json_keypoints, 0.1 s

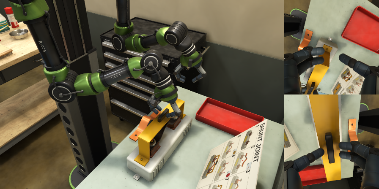R 425 -12 1055, -8 -1 -100, -100 0 8, 30, tips 0 -24 130, 12 23 131, -12 23 131. L 424 207 1089, 0 0 -100, 94 35 0, 30, tips 0 24 130, 12 -23 131, -12 -23 131. Base. Camera 755 -584 1683, -47 63 -62, 81 58 -2
{"right": {"points": [434.4, -11.0, 1174.6, 450.0, -11.7, 1053.0, 400.2, -11.6, 1056.9], "thumb": [0.0, -24.2, 129.8], "index": [11.5, 22.9, 130.5], "middle": [-11.5, 22.9, 130.5]}, "left": {"points": [424.3, 205.9, 1208.9, 447.4, 215.1, 1088.9, 400.7, 197.9, 1088.9], "thumb": [0.0, 24.0, 129.6], "index": [11.5, -22.8, 130.6], "middle": [-11.5, -22.8, 130.6]}, "base": [0.0, 0.0, 0.000]}

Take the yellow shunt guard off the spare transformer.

{"right": {"points": [434.4, -12.4, 1166.1, 449.9, -12.1, 1044.5, 400.1, -12.5, 1048.4], "thumb": [0.0, -23.9, 130.0], "index": [11.5, 22.8, 131.1], "middle": [-11.5, 22.8, 131.1]}, "left": {"points": [424.3, 203.1, 1205.8, 448.2, 212.3, 1085.9, 401.2, 194.6, 1085.7], "thumb": [0.0, 24.2, 129.1], "index": [11.5, -22.4, 130.1], "middle": [-11.5, -22.4, 130.1]}}
